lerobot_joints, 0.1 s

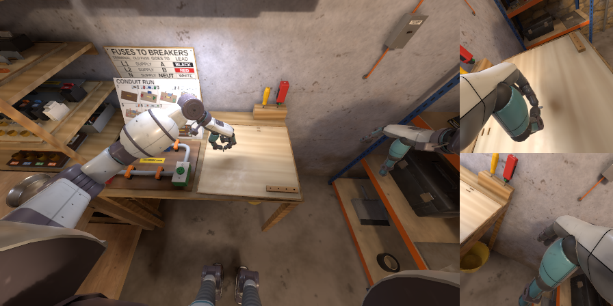R joints 10 115 -27 127 52 -26 64, 499 -485 1061, 0 0 -100, 100 1 0, 119, tips 21 -14 152, 30 130 154, 6 130 155. L joints 48 40 -46 109 73 -74 -22, 567 81 935, -11 0 -99, -30 95 4, 0, tips 24 -44 133, 27 -67 135, 9 -55 85. Torso joints 548. Base. Head 6 54. Camera 128 7 1517, 58 6 -81, 10 -100 0
{"right_j1.pos": 10.0, "right_j2.pos": 115.1, "right_j3.pos": -27.3, "right_j4.pos": 127.4, "right_j5.pos": 51.8, "right_j6.pos": -25.5, "right_j7.pos": 64.4, "right_grip.pos": 100, "right_thumb_x.pos": 21.4, "right_thumb_y.pos": -13.6, "right_thumb_z.pos": 151.9, "right_index_x.pos": 29.9, "right_index_y.pos": 129.6, "right_index_z.pos": 153.6, "right_middle_x.pos": 5.8, "right_middle_y.pos": 130.3, "right_middle_z.pos": 154.5, "left_j1.pos": 48.2, "left_j2.pos": 40.5, "left_j3.pos": -45.6, "left_j4.pos": 109.3, "left_j5.pos": 73.4, "left_j6.pos": -74.1, "left_j7.pos": -22.4, "left_grip.pos": 0, "left_thumb_x.pos": 24.5, "left_thumb_y.pos": -44.5, "left_thumb_z.pos": 133.2, "left_index_x.pos": 27.5, "left_index_y.pos": -67.1, "left_index_z.pos": 135.5, "left_middle_x.pos": 8.9, "left_middle_y.pos": -54.9, "left_middle_z.pos": 84.6, "t1.pos": 548.1, "forward.pos": 0.0, "left.pos": 0.0, "turn_left.pos": 0.0, "pan.pos": 5.7, "tilt.pos": 54.4}

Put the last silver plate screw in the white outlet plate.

{"right_j1.pos": 10.1, "right_j2.pos": 115.1, "right_j3.pos": -27.3, "right_j4.pos": 127.4, "right_j5.pos": 51.8, "right_j6.pos": -25.6, "right_j7.pos": 64.5, "right_grip.pos": 100, "right_thumb_x.pos": 21.2, "right_thumb_y.pos": -13.5, "right_thumb_z.pos": 151.9, "right_index_x.pos": 30.0, "right_index_y.pos": 129.5, "right_index_z.pos": 153.6, "right_middle_x.pos": 5.7, "right_middle_y.pos": 130.2, "right_middle_z.pos": 154.5, "left_j1.pos": 48.4, "left_j2.pos": 43.1, "left_j3.pos": -45.8, "left_j4.pos": 112.7, "left_j5.pos": 74.1, "left_j6.pos": -74.3, "left_j7.pos": -29.7, "left_grip.pos": 0, "left_thumb_x.pos": 24.6, "left_thumb_y.pos": -46.5, "left_thumb_z.pos": 132.2, "left_index_x.pos": 27.8, "left_index_y.pos": -64.7, "left_index_z.pos": 134.3, "left_middle_x.pos": 8.9, "left_middle_y.pos": -54.9, "left_middle_z.pos": 83.9, "t1.pos": 548.1, "forward.pos": -0.1, "left.pos": -0.1, "turn_left.pos": 0.0, "pan.pos": 5.8, "tilt.pos": 54.4}
